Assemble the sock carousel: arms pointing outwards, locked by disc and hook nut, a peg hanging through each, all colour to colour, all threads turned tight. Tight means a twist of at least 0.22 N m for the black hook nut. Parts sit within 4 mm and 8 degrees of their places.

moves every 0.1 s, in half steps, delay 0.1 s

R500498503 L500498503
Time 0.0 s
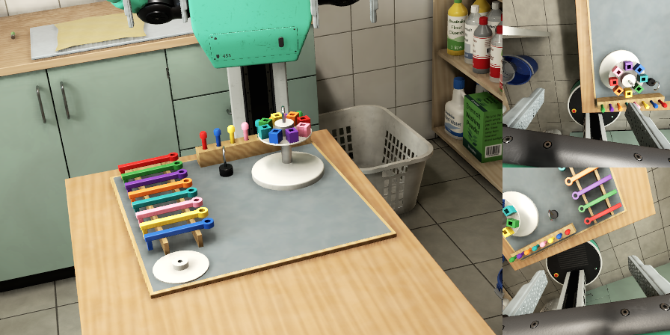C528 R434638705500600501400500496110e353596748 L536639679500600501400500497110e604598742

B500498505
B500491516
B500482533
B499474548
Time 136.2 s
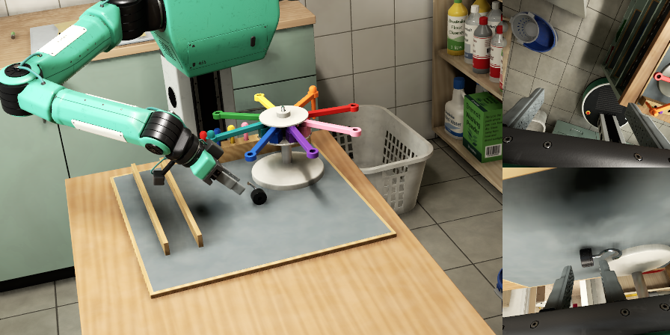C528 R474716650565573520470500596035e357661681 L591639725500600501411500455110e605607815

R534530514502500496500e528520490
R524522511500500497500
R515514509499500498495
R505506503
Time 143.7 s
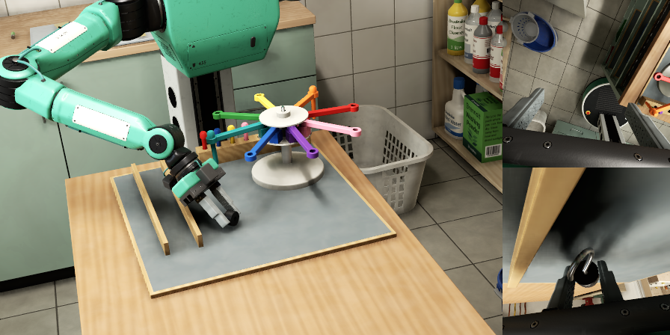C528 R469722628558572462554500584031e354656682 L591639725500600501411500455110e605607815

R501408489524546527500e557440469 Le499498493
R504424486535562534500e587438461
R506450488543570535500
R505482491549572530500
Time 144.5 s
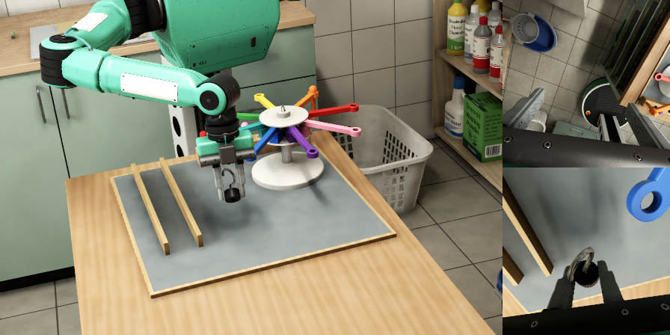C528 R471708624502600494600499510031e386642671 L592639725500600501410500455110e605607815

R522528498556574493500
R525526496554574485500
R525526493552574476500
R527524489547572470500
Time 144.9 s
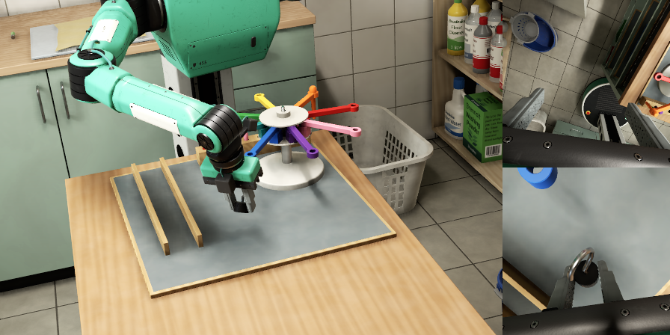C528 R477714623515594531590500456031e400651670 L592639725500600501411500455110e605607815

R528522487541568465500
R526522487532558466500
R518522488521546472500
R509526492512528483500
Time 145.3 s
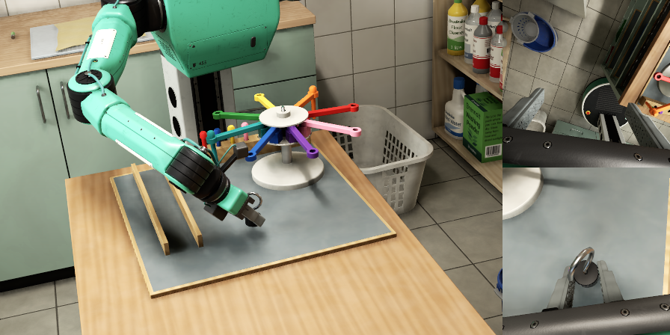C528 R482719620552575540561500420031e398663671 L591639725500600501411500455110e605607815

R504528499504512492500
R501518502500504497500
hold
R497498503
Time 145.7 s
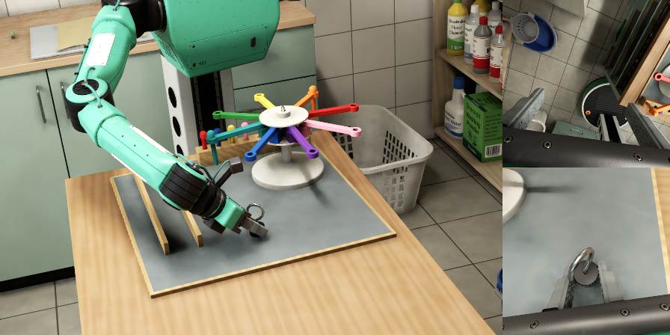C528 R484724619560571537552500415031e395669672 L592639725500600501411500455110e605607815

hold
hold
hold
R500500503
R500504503
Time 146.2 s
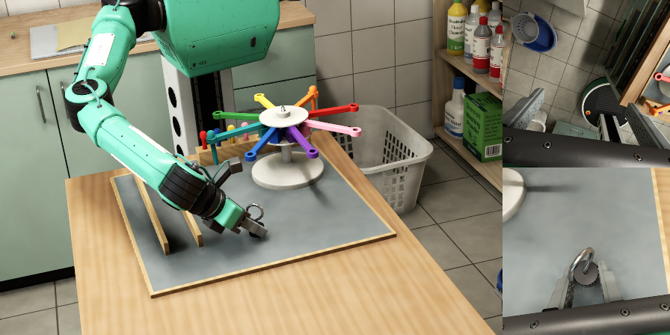C528 R483724619560571537553500415031e395669672 L591639725500600501410500455110e605607815

R498508501
R498510501
R497508503
R500498503
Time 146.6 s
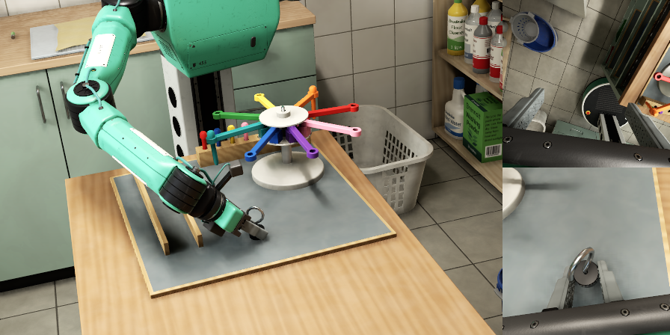C528 R484726619560571537553500415031e396670672 L591639725500600501410500455110e605607815

hold
hold
hold
hold
R497498503
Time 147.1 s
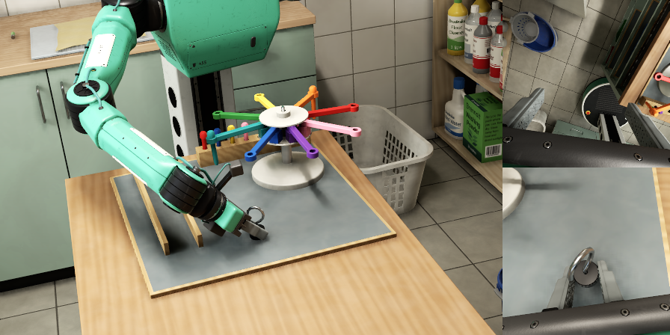C528 R484726619560571537553500415031e396670672 L591639725500600501410500455110e605607815

R497498503500500500527
hold
hold
hold
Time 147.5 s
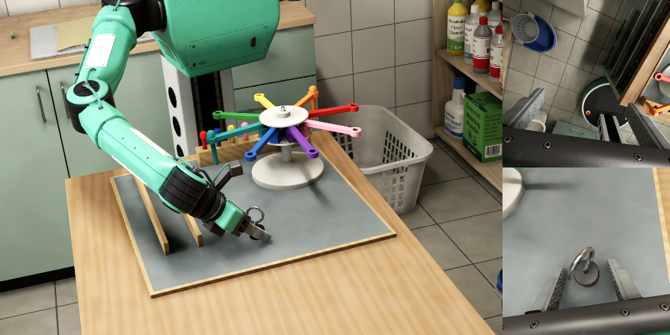C528 R483726619560571537553500415058e395670672 L591639725500600501411500455110e605607815

hold
R500496503493498511500
R498496501484496525500
R498494504473482537500
R498494504465464543500
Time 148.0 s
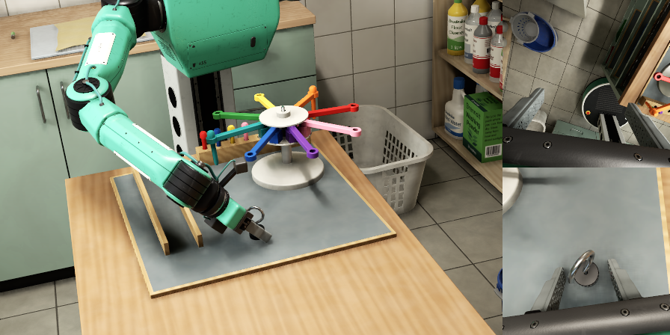C528 R483726619553577534554500416058e396667671 L591639725500600501411500455110e605607815

R498492504461442541500
R497494500461426534500
R494496499460420527500
R494496499458416521500
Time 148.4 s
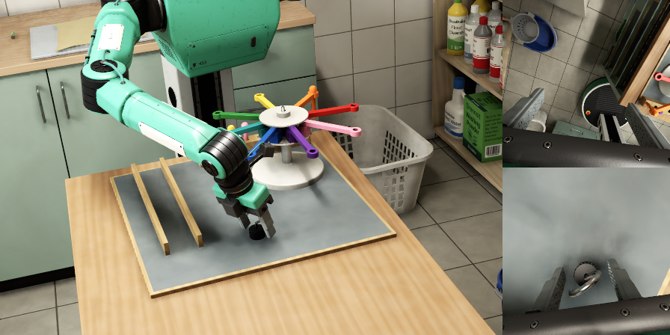C528 R483725619518596524582499443058e407657670 L592639725500600501411500455110e605607815

R494496499463412512500
R497498500474410503500
R497498500484408500500
R498498501494406499500
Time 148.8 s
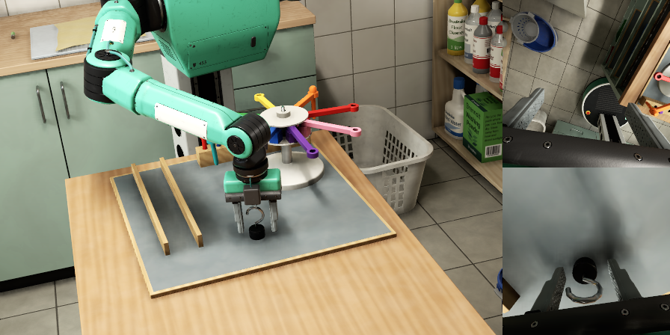C528 R483725618500600503600500504058e407652670 L592639726500600501410500455110e605607815

R500498503500404500500
R500500503500404500500
R500500503500404500500
R498498501500404500500
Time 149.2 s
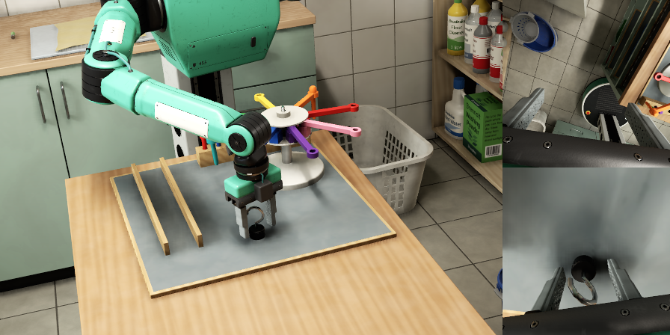C528 R483725618500600500574500567058e407653670 L592639725500600501411500455110e605607815

R498498501500408500500
R498498501500420500500
R498498501500440500500
R498498501499460498500
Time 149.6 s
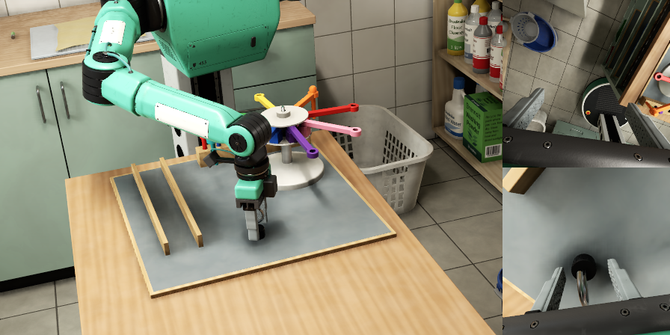C528 R483725618500600500518500598058e407653670 L592639725500600501411500455110e605607815

R497498503499480498500
R497498503500494500500
hold
hold
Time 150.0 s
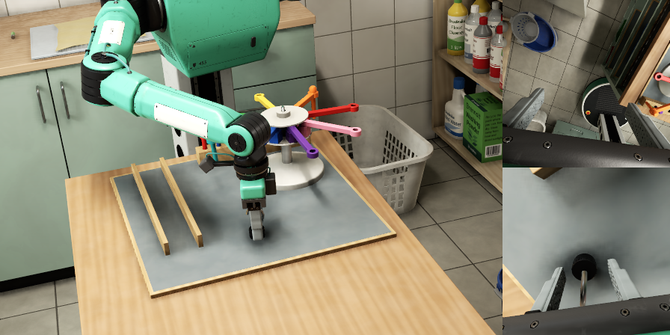C528 R483725618500600500499500600058e406654670 L592639725500600501411500455110e605607815

R496502501500500500488e510498500
R492508499
R493510501
R496510501500500500496
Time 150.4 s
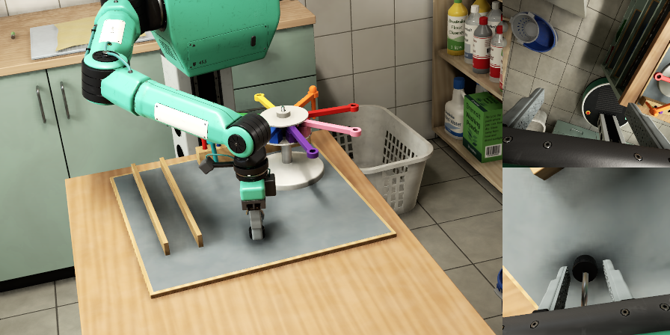C528 R482726618500600500499500600046e406653670 L592639725500600501410500455110e605606815

R498504501
R498502501500500500460
R497500503500500500460
R497498503500500500490
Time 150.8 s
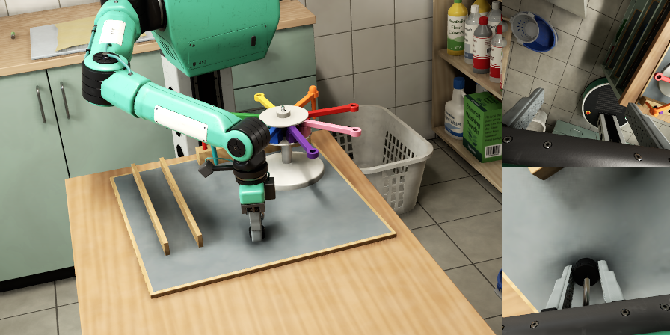C528 R482727618500600500499500600031e406654670 L592639725500600501411500455110e605606815

R497498503500500500490
R498494501500500500490
R498470504500496500500
R500440510499490498500
R504408525499470498500
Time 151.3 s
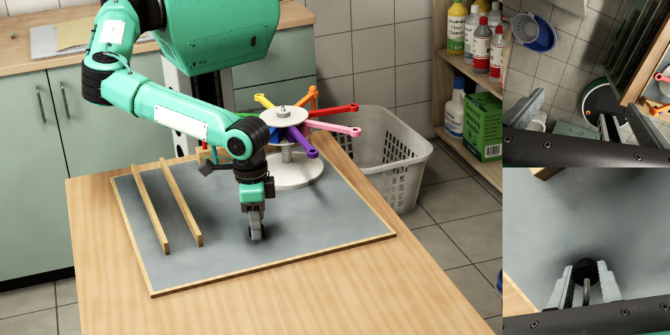C528 R482725618500600501498499600031e406653670 L592639725500600501411500455110e605606815

R507390541500448500500
R513382551500434500500
R512386557501428502500
R516396564501418502500
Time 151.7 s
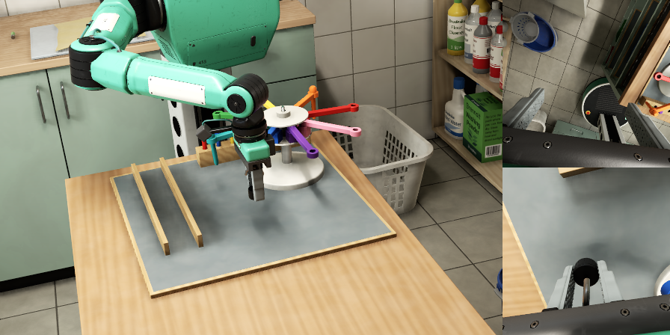C528 R484704625500600500466501594031e401643670 L591639725500600501411500455110e605606815

R518412573500406500500
R518440580500396500500
R520466582501392502500e503484503
R520482582501390502500e507490502
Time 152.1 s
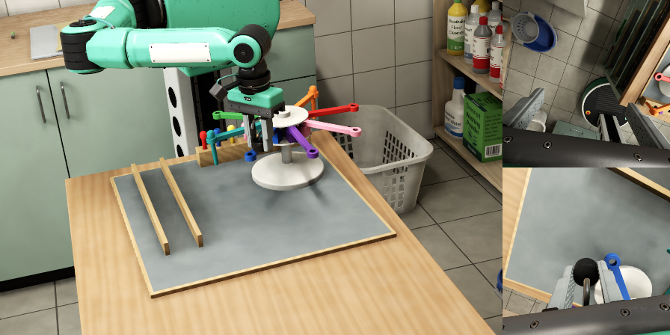C528 R488686640500600499415501553031e399635670 L592639725500600501411500455110e605606815

R521486583500390500500
R521484583500390500500
R518484583500392500500
R518486583500392500500
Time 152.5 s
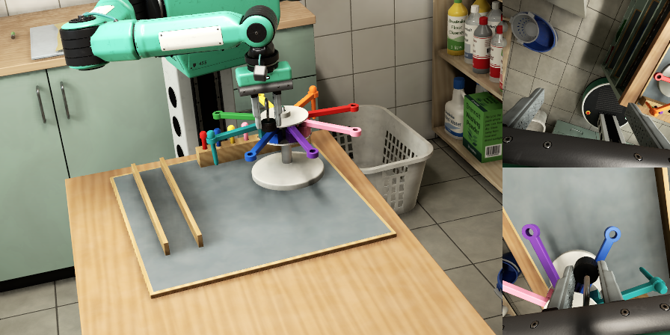C528 R492683657500600500403500476031e400633671 L592639725500600501410500455110e605607815

R520488582500392500500
R520488579501394502500e528498500
R517488576500402500500e527494501
R513492564500418500500
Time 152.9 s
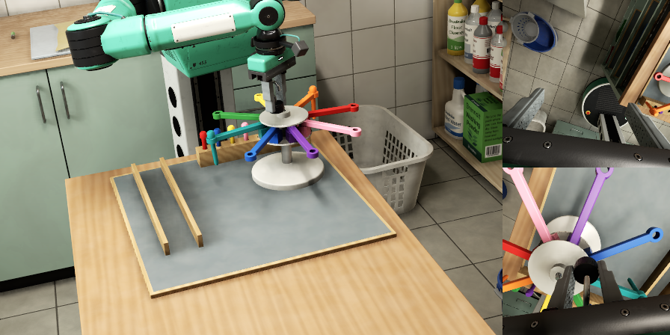C528 R496680674500600500449500414031e404633671 L592639725500600501410500455110e605607815

R508502548500438500500
R504514527500462500500
R502524512500482500500
R498518504
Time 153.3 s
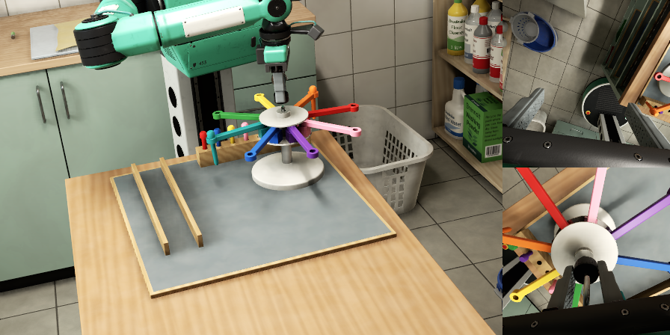C528 R499681684500600500494500400031e407634671 L592639726500600501410500455110e605607815

hold
hold
hold
hold
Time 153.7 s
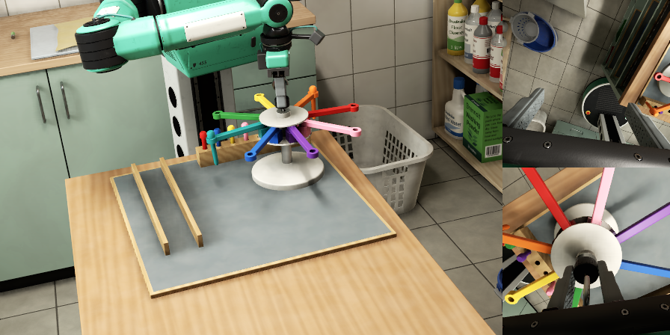C528 R499683685500600500496500400031e408635670 L592639725500600501410500455110e605607815

hold
hold
R496498501
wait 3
R498498501500496500500
R498494501500488500500
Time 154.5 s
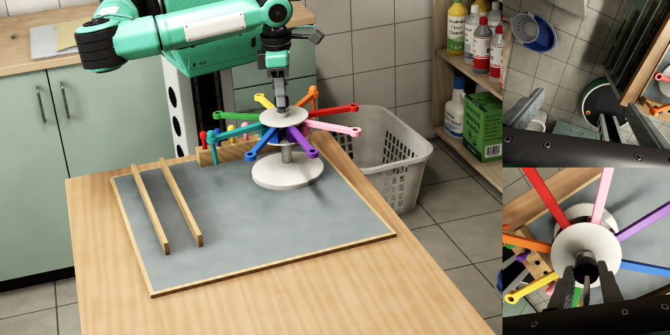C528 R499683684500600500496500400031e407635670 L592639725500600501411500455110e605607815

R498496501500488500500
R496502501
R496506501500498500500
R496508501
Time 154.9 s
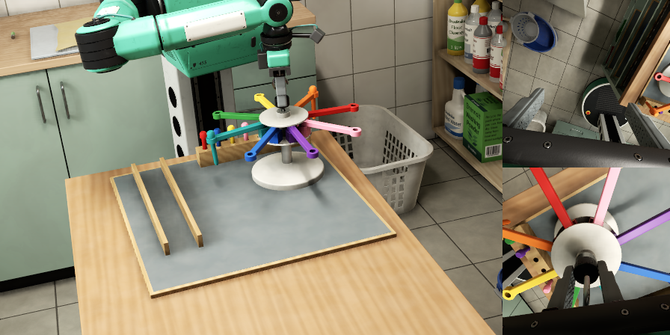C528 R499683684500600500502500400031e408635670 L592639725500600501411500455110e605607815

R498508501
R498498501
hold
hold
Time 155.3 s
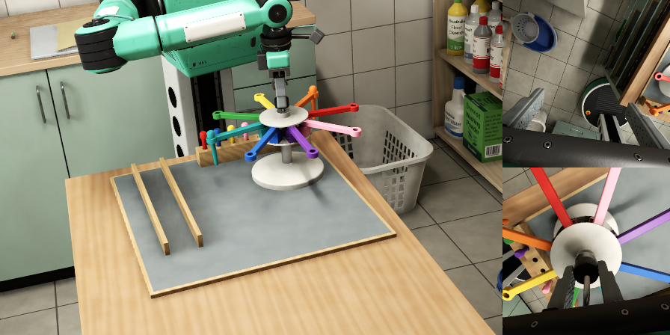C528 R499684685500600500503500400031e408636670 L592639726500600501410500455110e605607815

hold
hold
hold
hold
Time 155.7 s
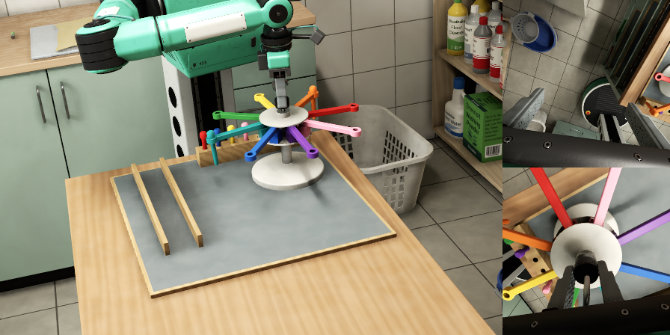C528 R499684685500600500503500400031e408636670 L592639725500600501410500455110e605607815

R497502500
hold
R497504503
R497504503
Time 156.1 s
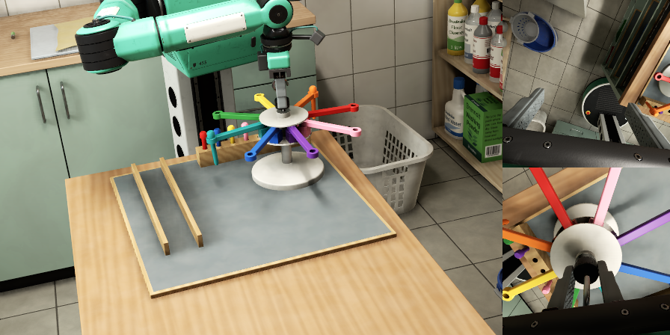C528 R499684684500600500503500400031e408636670 L592639725500600501411500455110e605607815

R496504501
R496504501
R496504501
R496504501
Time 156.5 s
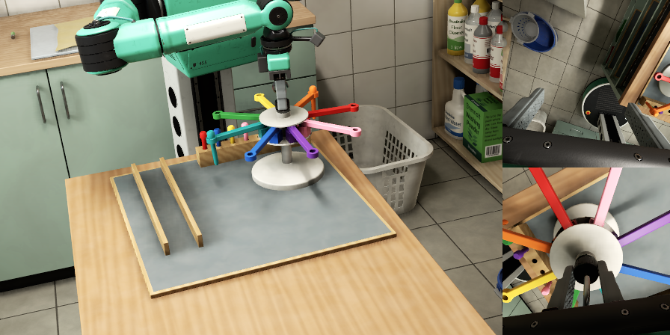C528 R499685684500600500503500400031e408637670 L592639725500600501411500455110e605607815

R496504501
hold
R496504501
hold
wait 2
